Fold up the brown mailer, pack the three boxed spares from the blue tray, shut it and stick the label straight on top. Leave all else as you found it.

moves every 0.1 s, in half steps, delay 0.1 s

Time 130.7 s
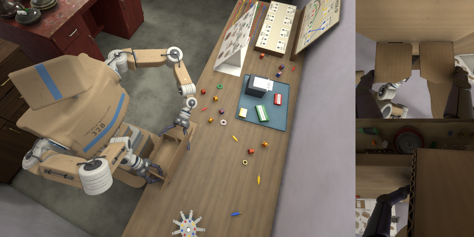C564 R473739284561573469544501590005t500489645i500510645e432647273 L492729328461537416590499457126t500589639i500413637e492680435

hold
hold
R498512498t500512495i500483492 L496498499t500509490i500489494
R498510498t500520490i500473484 L498498502t500515484i500485491
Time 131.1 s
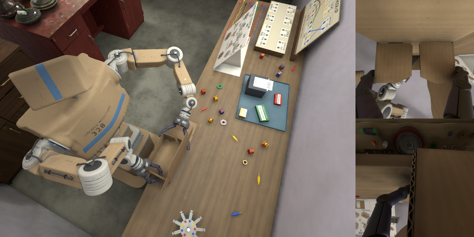C564 R473739284561573469544501590004t500489645i500510645e432647273 L492729329461538416590499457126t500590638i500413637e492680435

R498508498496502497500t500520489i500471483 L507496514504502499500t500514485i500487492
R498504498498500498500t500520489 L514496530509502496500t500505495
R498504500498500500500 L520494539511502494500
R498502500500500500500 L522494543511502494500t500502499
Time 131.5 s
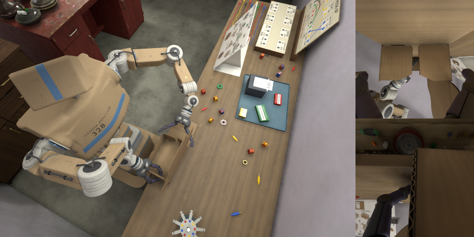C564 R473739284560574470544501590003t500490644i500509645e431646272 L494729332460542418590500456126t500600627i500398629e492678436

R500502500500500502500 L517494534509502496500
R500502498502500502500 L508496518507502497500
R498502498500498500500 L501498506
R498502498500496500500
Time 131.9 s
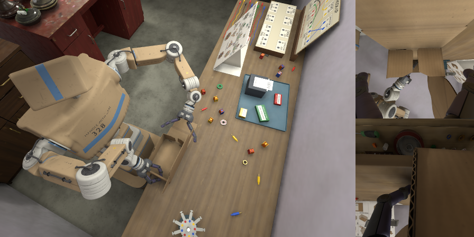C564 R474739284558576471544501590003t500490644i500509645e431646270 L498729339460547421589500455126t500601626i500398629e492674439

R496502499498496500500
R496502499498496498500
R496504497
R496506497
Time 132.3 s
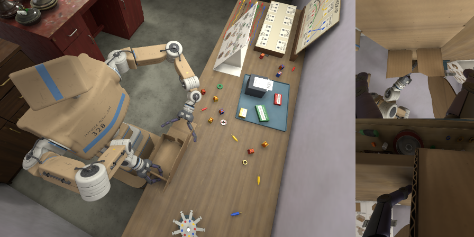C564 R474739284559576472541501591003t500490644i500509645e430646269 L497729339460547421589500455126t500601626i500398629e492673439

R496508497
R496510497
hold
hold
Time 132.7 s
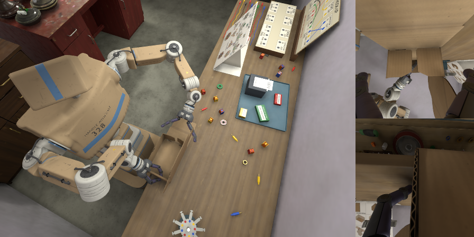C564 R474739284559576472541501591003t500490644i500509645e430646268 L497729339460547421589500455126t500601626i500398629e492673439

L499496506506490511500t500488510i500513508
L499492516511480525500
L496488528518468541500t500488510i500513508
L497486534523456554500t500488509i500511507
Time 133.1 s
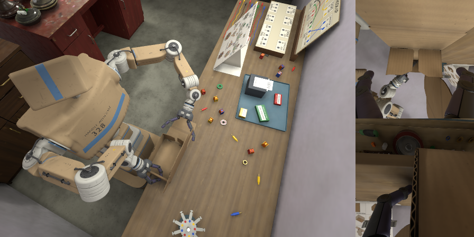C564 R474739284559576472541501591003t500490644i500509645e430646268 L498728341462547420592513464126t500591635i500409636e491674441

L496484538526452561500t500488508i500512508
L496482540528452561500t500487507i500511507
L496482538528452561500t500489504i500511506
L496484538526452561500t500492502i500511503e477492540
